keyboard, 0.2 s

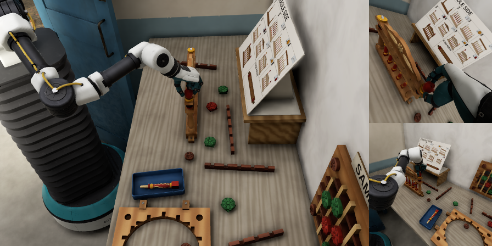R -37 780 884, -1 100 -1, 91 1 42, 29, tips 16 25 124, 24 69 125, 6 69 126, -10 42 56, -22 42 51. Base. Camera 1024, -5 73 68, 100 6 0

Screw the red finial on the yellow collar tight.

> f1 q15 x2
